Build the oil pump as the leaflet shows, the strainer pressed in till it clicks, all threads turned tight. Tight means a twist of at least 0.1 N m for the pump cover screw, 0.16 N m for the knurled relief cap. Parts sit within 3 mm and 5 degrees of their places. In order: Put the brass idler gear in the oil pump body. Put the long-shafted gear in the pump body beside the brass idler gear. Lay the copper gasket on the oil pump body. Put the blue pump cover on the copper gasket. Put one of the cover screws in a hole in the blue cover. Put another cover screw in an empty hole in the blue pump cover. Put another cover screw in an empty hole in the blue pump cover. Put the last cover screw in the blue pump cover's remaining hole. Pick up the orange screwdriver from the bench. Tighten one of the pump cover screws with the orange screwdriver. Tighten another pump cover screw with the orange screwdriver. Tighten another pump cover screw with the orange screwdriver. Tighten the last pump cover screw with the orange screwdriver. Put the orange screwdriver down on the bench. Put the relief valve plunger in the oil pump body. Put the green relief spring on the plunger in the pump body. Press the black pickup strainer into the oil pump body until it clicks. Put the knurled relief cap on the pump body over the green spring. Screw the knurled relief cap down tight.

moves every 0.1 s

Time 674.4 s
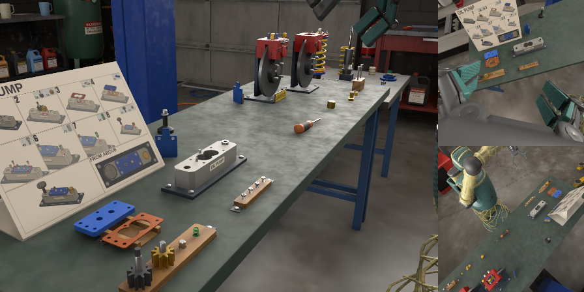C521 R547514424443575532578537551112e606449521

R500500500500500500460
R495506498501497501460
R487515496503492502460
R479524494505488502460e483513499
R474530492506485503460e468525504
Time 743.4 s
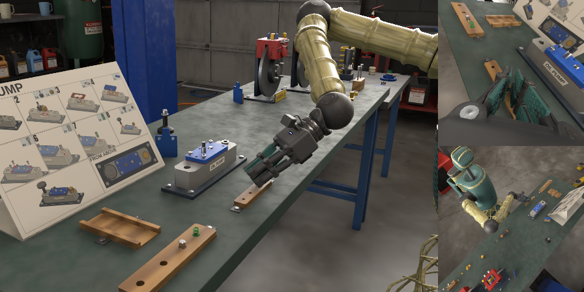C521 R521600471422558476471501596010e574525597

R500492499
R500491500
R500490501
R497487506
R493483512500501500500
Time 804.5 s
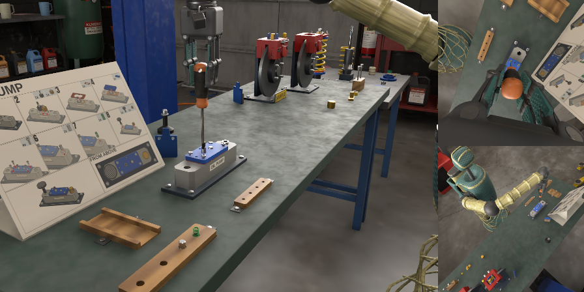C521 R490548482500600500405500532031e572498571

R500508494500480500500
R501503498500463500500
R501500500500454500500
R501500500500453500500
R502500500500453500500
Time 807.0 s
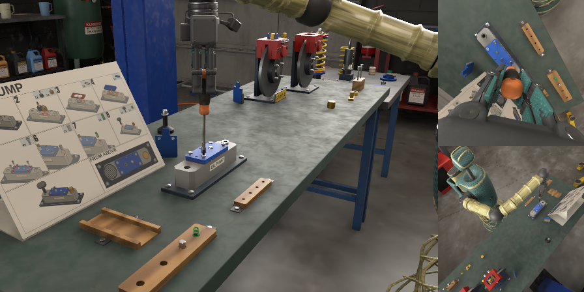C521 R491551483500600500500500400031e566514575

R500504499501551500500e502493499
R500503499501554500500
R499503500500554500500
R499503499500554500500
R499503499501554500500
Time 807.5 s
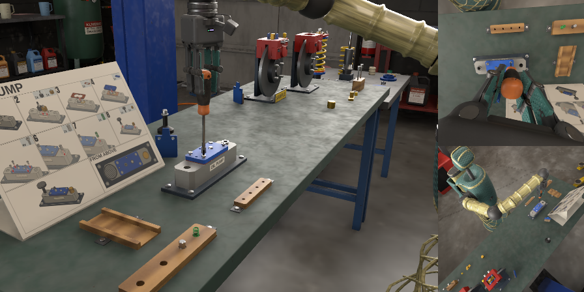C521 R491551483500600500423500436031e568509574

R499503499501554501500
R499503500501554501500
R499503500500554501500
R498503500500554501500
R498503500500554500500
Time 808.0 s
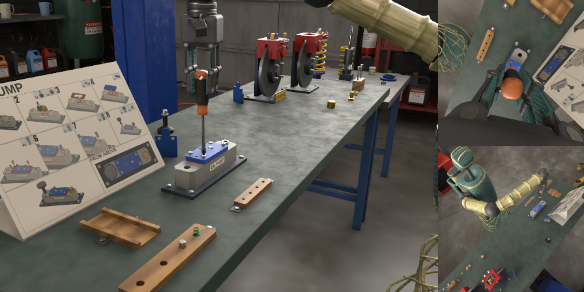C521 R490551482500600500408500539031e570501572

R498503501501554500500
R499503501501554501500
R499503501501554501500
R499503501501554501500
R499503500501553500500
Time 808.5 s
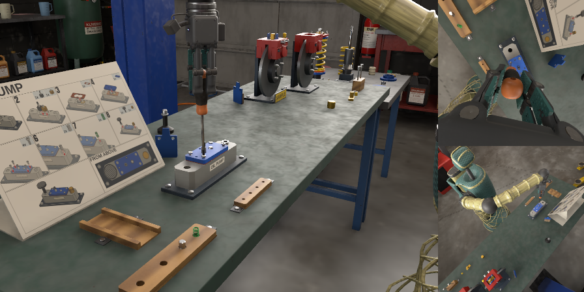C521 R490551483500600499482501598031e574492569

R499503500501553500500
R500502500501554501500
R500502501501554501500
R500502501501554500500
R499502501500554500500
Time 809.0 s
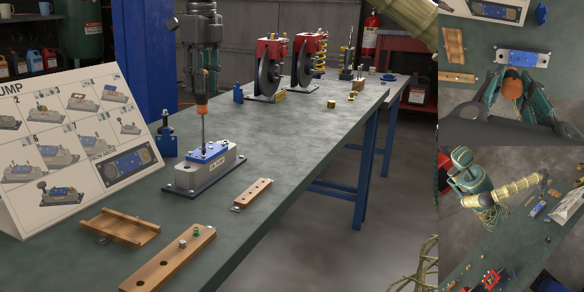C521 R490551483500600500572500569031e579482564

R500502500501554501500
R500500500501550501500
R500498500501531501500
R499496500500511501500
R499495500
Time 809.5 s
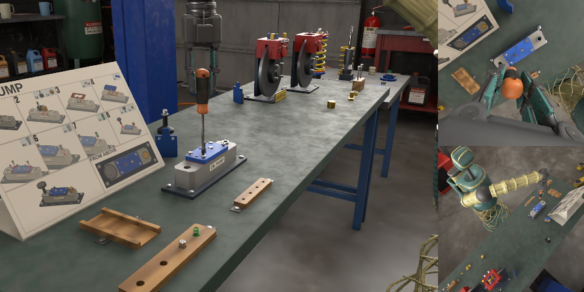C521 R490551483500600500598500518031e583474558

R500495500500496501500
R500498499500478500500
R499500499500458500500
R499501500500449500500
R500500500501447500500
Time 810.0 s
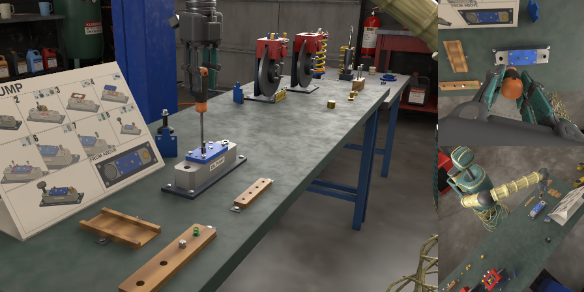C521 R490550483499600500570500571031e580480562

R501500499501447500500
R500500498500447500500
R500500499500447499500
R500500499500447499500
R501500498500447500500
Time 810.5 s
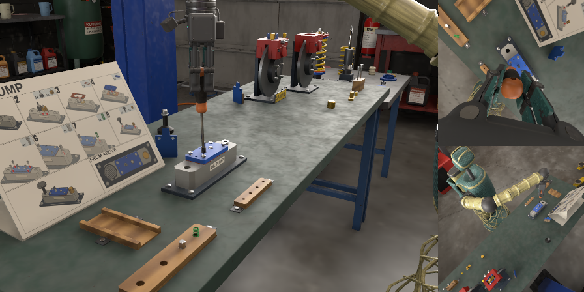C521 R490550483500600500479500598031e575490568

R501500499500447500500
R501500499501447500500
R501501499501447500500
R501500499500447500500
R501500500500447500500
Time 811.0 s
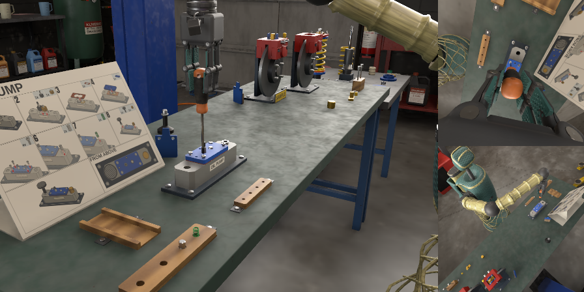C521 R490550482499600501411499545031e571499571

R501500500500447500500
R501500499501447499500
R501500499501447499500
R501500500500447500500
R501500501500447500500
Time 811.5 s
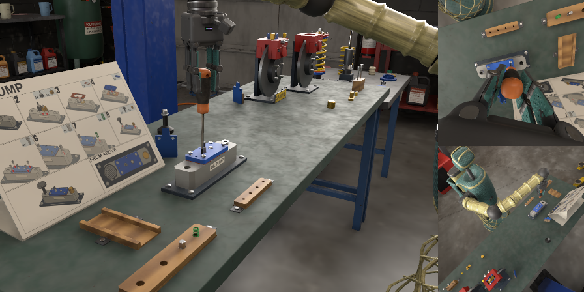C521 R491550482499600500419500442031e568507573

R501500501500447500500
R500500499500447500500
R500500500501447500500
R501500501501447500500
R501500500500450500500
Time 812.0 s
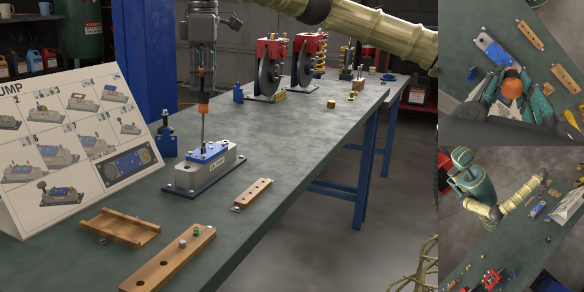C521 R491550483499600501503501400031e566513574

R500500500500468500500
hold
hold
R501499500500500500500
R500500500
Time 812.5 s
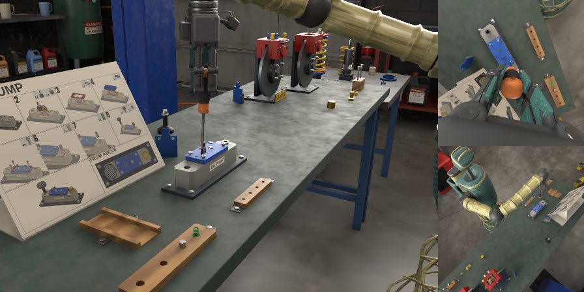C521 R491550483499600500522501402031e566515575

hold
R501500500
R503500500
R503502500
R501504500
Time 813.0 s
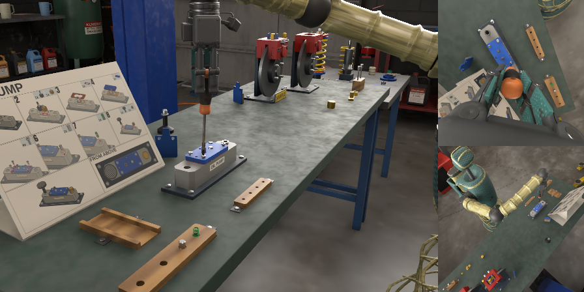C521 R491550483499600500522501402031e566515575

R500504500
R500503500500504500500
R500503500500522500500e500501500
R499503499500541500500
R499503499500551500500
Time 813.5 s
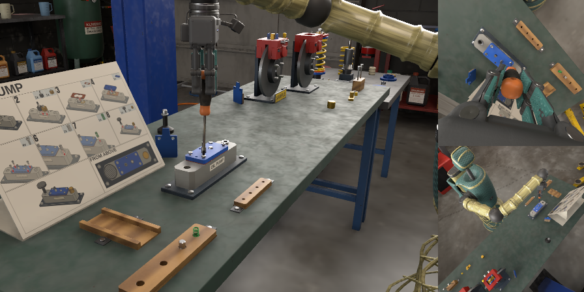C521 R491551483500600500482500402031e566515575

R499503499501554500500
R499503499501554500500
R499503499501554500500
R499503500501554500500
R499503500501554500500
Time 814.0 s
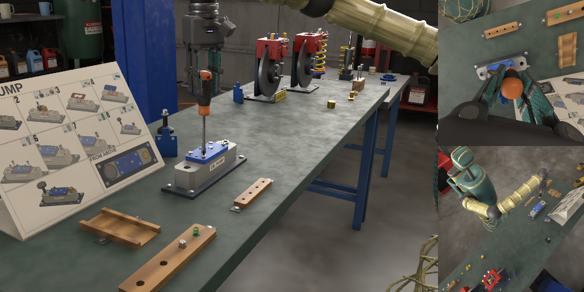C521 R491551482500600500408499462031e568508574

R499503500501554500500
R499503500501554500500
R499503501501554500500
R499503501500554500500e504488496
R499503501501553500500
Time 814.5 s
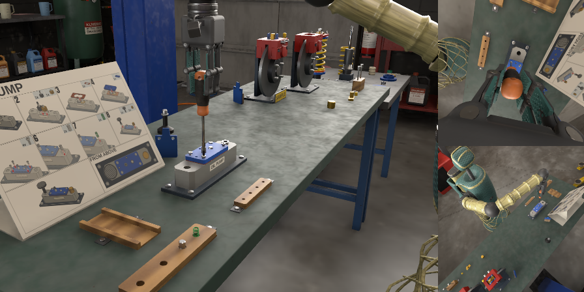C521 R491551482500600499417500556031e571500572

R499503501501553500500
R499502501501554500500
R499502501501554500500
R499502501501554500500
R499502501501554500500
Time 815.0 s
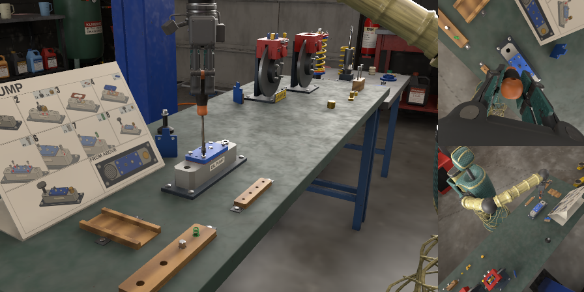C521 R490551483500600499502501600031e575492569

R500502501501553500500
R500502501501553500500
R500502501502553500500
R500502501502553500500
R501501501501554500500
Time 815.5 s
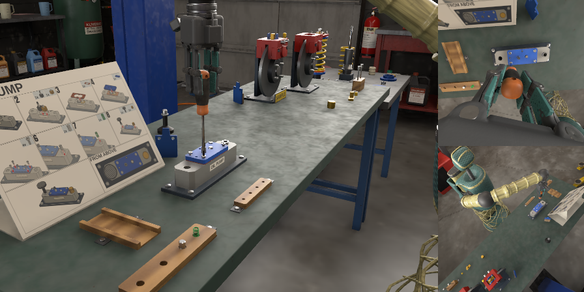C521 R490552483500600500585500553031e579481563

R501501501501550500500
R500499500501531500500
R500496500501511500500
R500495501
R500495501501496501500
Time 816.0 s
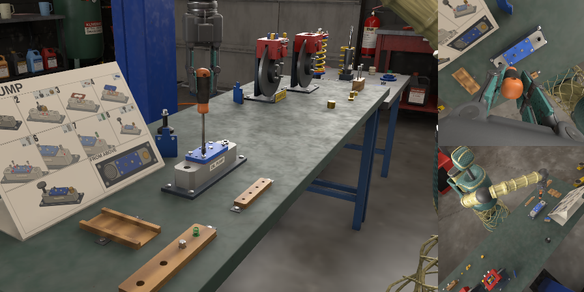C521 R491551484500600500598500518031e582476559

R500497499500478500500
R500500498500458500500
R499501500500449500500
R500500499500447500500
R500500498501447500500
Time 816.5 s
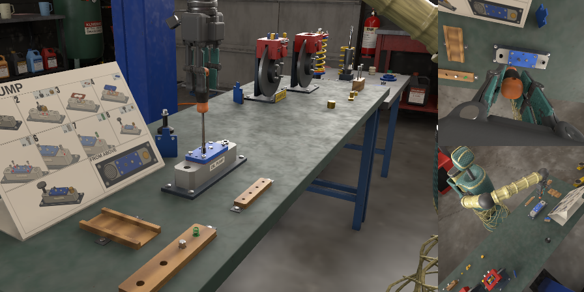C521 R490550483499600500562500578031e579483565

R500501499501447500500
R500501499500447499500
R500500499500447499500
R500500498500447500500
R501500498501447500500
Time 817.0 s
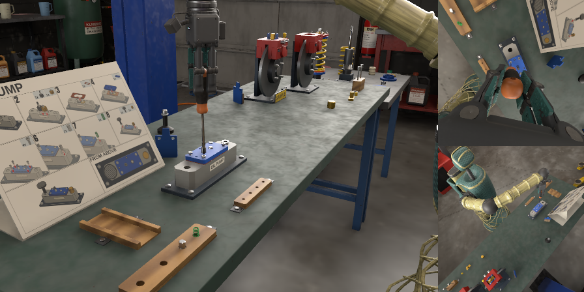C521 R490550483500600500469500595031e574493570

R501500499501447500500
R501500499500447500500
R501500499500447499500
R501500500500447500500
R502500500500447500500
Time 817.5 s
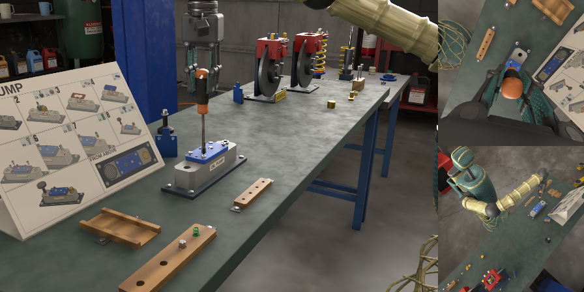C521 R491550482499600500401499517031e570502572

R502500500500447500500
R501500500501447499500
R501500500501447500500
R501500499500447500500
R501500501500447500500
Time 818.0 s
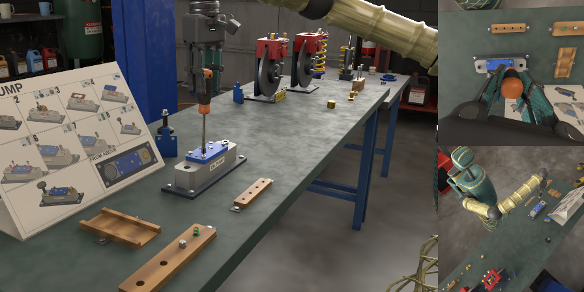C521 R491550483499600500431500427031e568509574

R500500501500447500500
R501500500501446500500
R501500500501446500500
R500500500501451500500
R500500500500469499500
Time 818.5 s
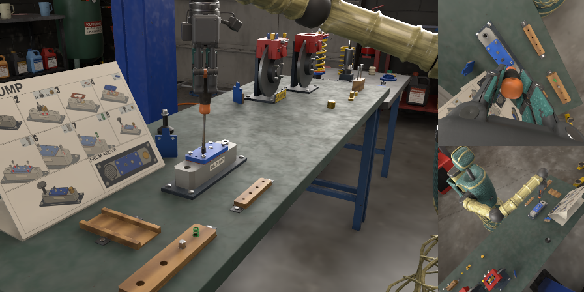C521 R491550483499600501512501401031e566515575

hold
R500499500500498500500
hold
hold
R500502500
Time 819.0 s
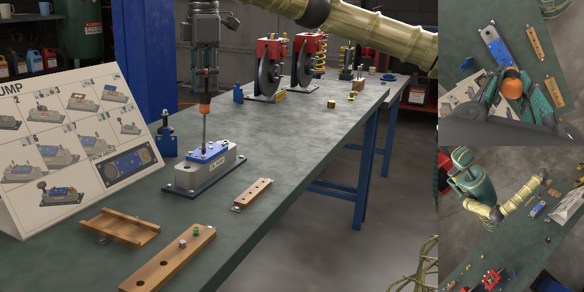C521 R491550483500600501522501402031e566516575

R500505500
R500505500
R499504500500504500500
R500503499501522500500e500500500
R500503499501542500500
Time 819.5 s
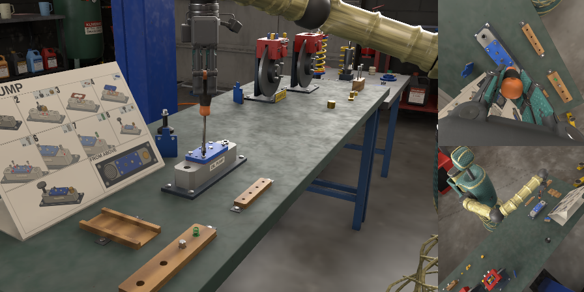C521 R491551483500600500500500400031e565516575

R500503499501551501500
R499503500500554501500
R499503500501554500500
R498503499501554500500
R499503499501554500500
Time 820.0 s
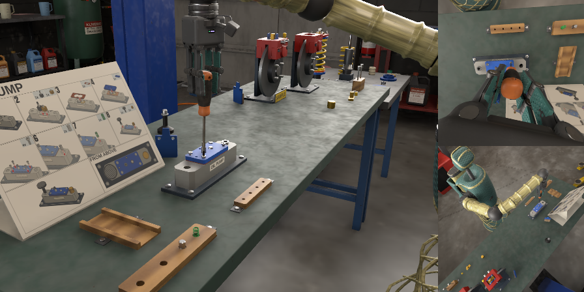C521 R491551482500600500423500436031e567510574

R499503500501554500500
R499503500501554500500
R499503500501554500500
R499503500501554500500e505488497
R499503501500554500500
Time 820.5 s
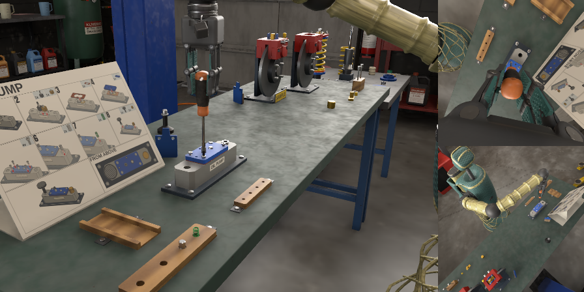C521 R491551482500600500408500539031e570503573

R498503501500554500500
R499503501501554500500
R499503501502553500500
R499503501501553500500
R499503502501554500500
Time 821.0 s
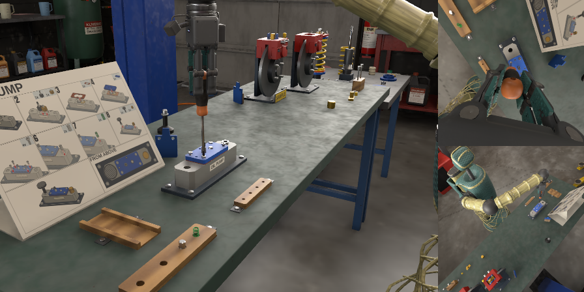C521 R490552483500600499481501598031e573495570

R500502501501554500500
R500502501502554500500
R500502501502554500500
R500502501501554500500
R500502501501553500500
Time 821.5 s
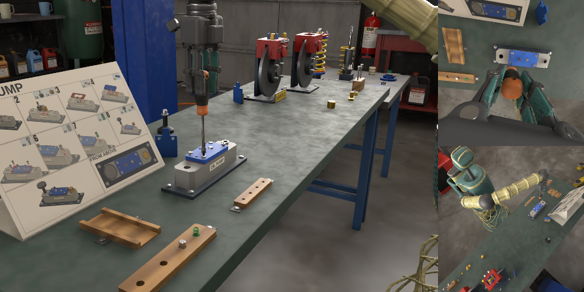C521 R490552483500600499565501576031e578485566

R500502501501553500500
R500501501501550500500
R500499500501531500500
R500496500501511501500
R500495500501502501500
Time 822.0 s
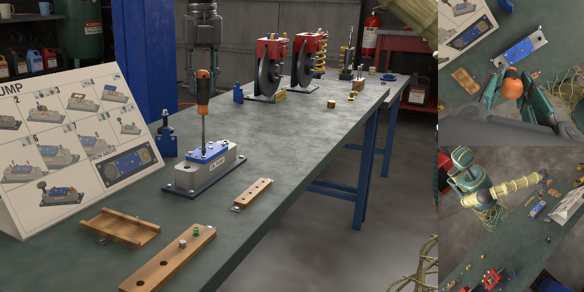C521 R490551483500600500598500518031e581477560

R500495500500497501500
R500498500500478500500
R499500500501458500500
R499501500501448500500
R500500498500447500500
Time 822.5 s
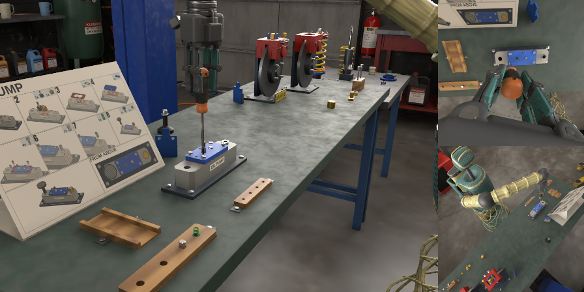C521 R490550483499600501570500572031e579482564

R500500498500447499500
R500500499501447499500
R500500499500447500500
R501500498500447500500
R501500499500447500500
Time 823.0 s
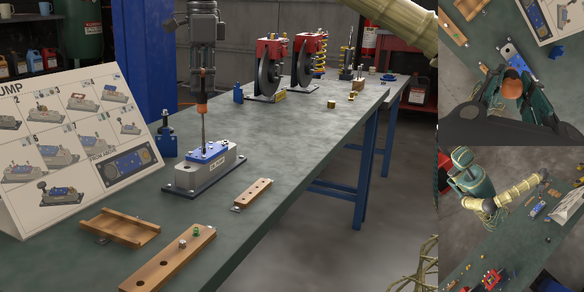C521 R490550483499600501479499598031e574492569

R500500498500447500500
R501501499500447500500
R501500499501447500500
R501500500501447500500
R501500499500447499500
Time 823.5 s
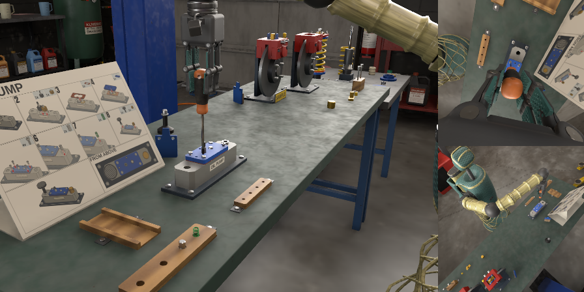C521 R490550482499600501407499536031e570501572

R502500500500447499500
R501500500500447500500
R501500500501447500500
R501500499501447500500
R501500500500446500500
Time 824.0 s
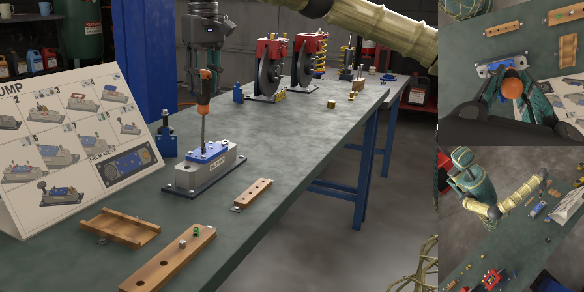C521 R491550482499600501419500442031e568509574

R501500500500446500500
R501500501500447500500
R501500500501447499500e496514501
R500500501501447500500
R500500500500451500500
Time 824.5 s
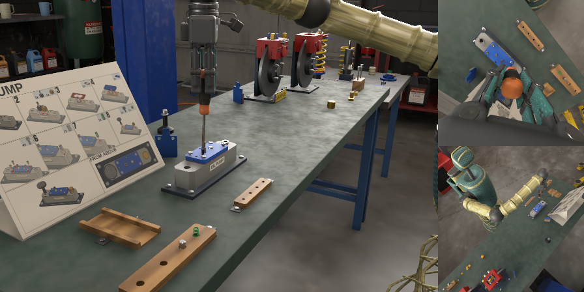C521 R491551483499600501503501400031e566516575

R500499500500469500500
hold
R500500500500498500500
hold
hold
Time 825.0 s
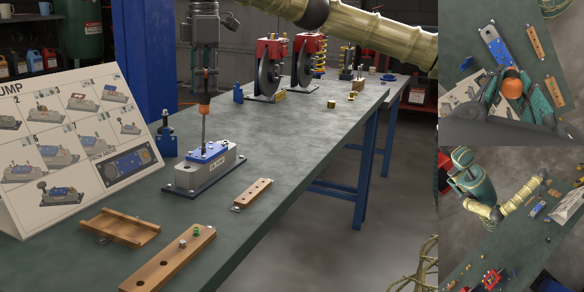C521 R491550483499600500522500402031e565517575

R501502499
R501504499
R501505500
R500506500500504499500
R500506500500522499500
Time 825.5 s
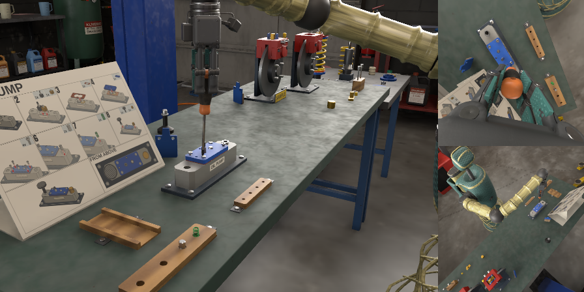C521 R491551483499600500520500402031e565517576

R500506499500542499500
R500506499500551499500
R499506499500553499500e501494498
R499506499501554499500
R499506499501554499500
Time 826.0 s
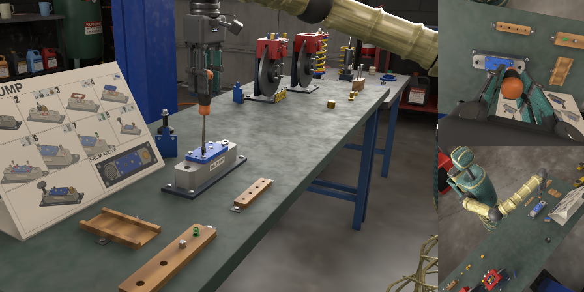C521 R491551483499600500437499422031e567512575

R499506500501554499500
R498506501501554499500
R498506501501554499500
R499506500501554499500
R499506500501554499500
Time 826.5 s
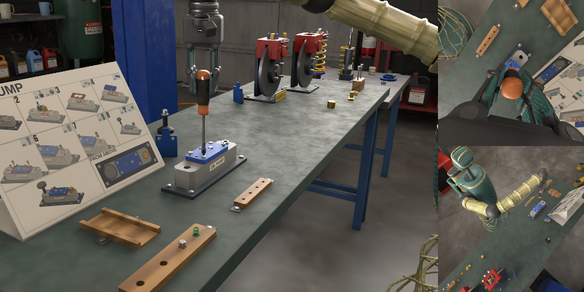C521 R491551482499600499400499510031e569505574

R499506501501554499500
R498506501501554499500e504489495
R499506501501554499500
R499506501501554500500
R499506501501554500500
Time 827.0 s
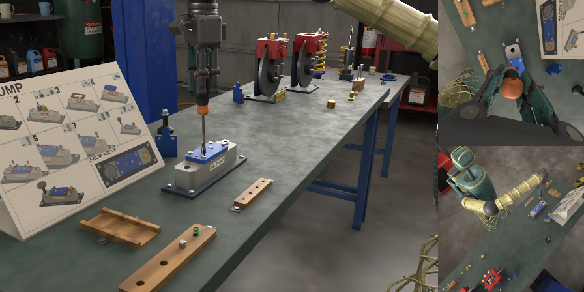C521 R491551483499600499463500593031e572497571

R499505502501554500500
R499505502501554499500
R499505502501554500500
R500505501501554500500
R500505501501554500500
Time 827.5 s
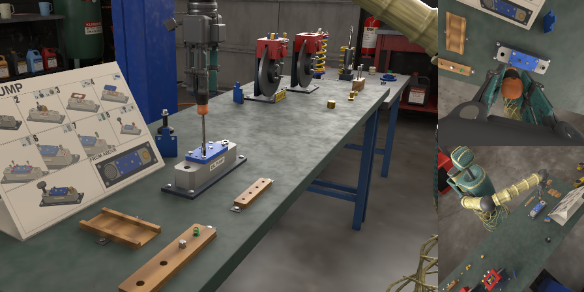C521 R490551483499600499557501582031e576488568

R500505501501554500500
R500505500501554500500
R500504500501550500500
R500502500501532500500
R500499500501512500500
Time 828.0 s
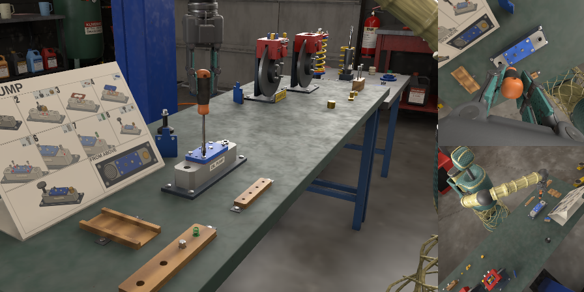C521 R491551483500600500598500520031e581479562

R500498501
R500497500500497500500
R500498500500478500500
R499500499500458500500
R499501499500449500500
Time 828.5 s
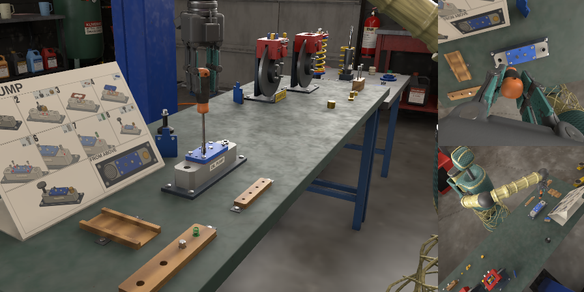C521 R490551483500600500582500557031e579481564

R500500499500448500500
R500499499501447500500
R500500499501447500500
R500501498500447499500
R500501498500447499500
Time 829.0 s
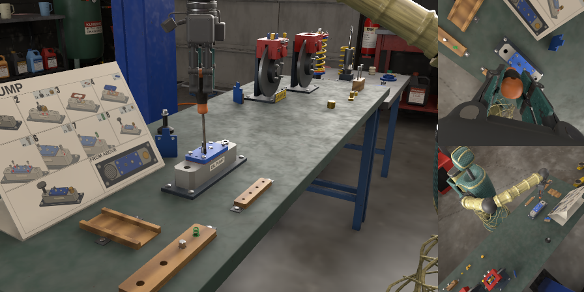C521 R490551483500600501498499600031e574492569

R501501499500447500500
R501500499500447500500
R501499499500447500500
R501500499500447500500
R501500499501447500500
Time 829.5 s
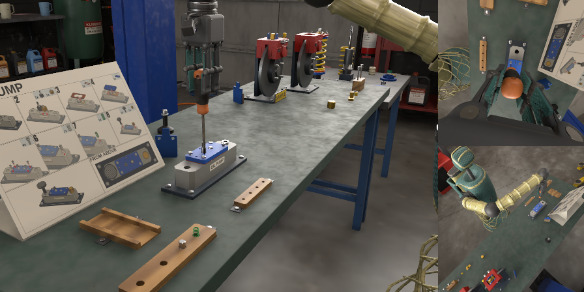C521 R490550483499600500421499562031e571501572

R501501500501447500500
R501500499500447500500
R501500500500447499500
R502500500500447499500
R502500499500447500500
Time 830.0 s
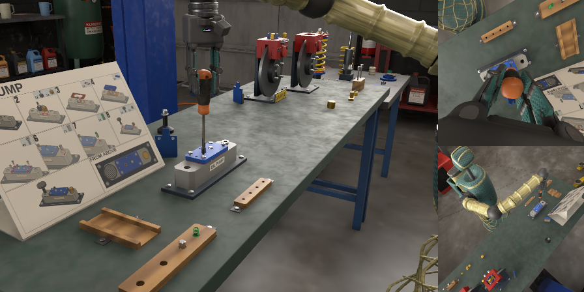C521 R491551483500600500409500459031e568508574

R501500500501447500500
R501500501501446500500
R500501500500447500500e495516502
R500500500500447500500
R500500501500447500500
